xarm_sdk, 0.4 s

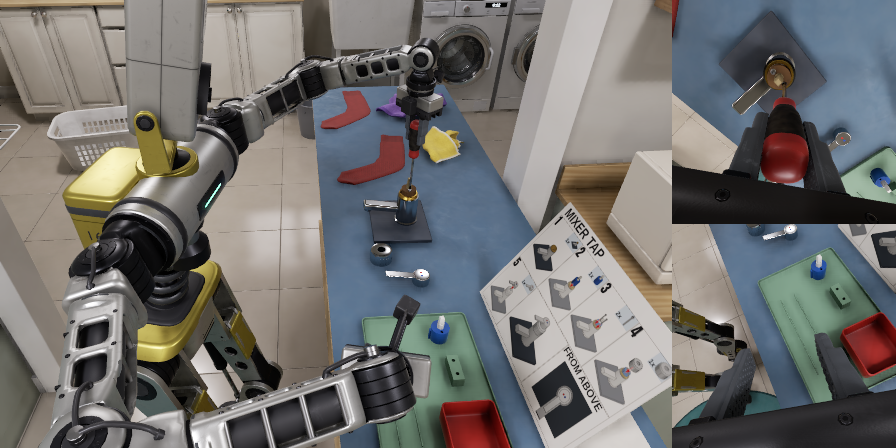R 448 -211 274, 0 71 -71, 100 0 1, 55. L 450 466 284, 0 1 -100, 75 -66 -1, 29. Base. Camera 456 -670 882, -14 77 -62, 98 18 0
right.set_servo_cartesian([447.9, -211.1, 274.3, 179.4, -44.9, 90.6])
right.set_gripper_position(424)
left.set_servo_cartesian([449.9, 465.9, 284.5, -179.7, -0.8, 48.4])
left.set_gripper_position(224)
base.move(0.0, 0.0, 0.0)

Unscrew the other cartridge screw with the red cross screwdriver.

right.set_servo_cartesian([448.2, -210.6, 274.0, 179.5, -44.9, 90.5])
left.set_servo_cartesian([449.9, 466.0, 281.5, -180.0, -0.4, 105.1])
left.set_gripper_position(146)
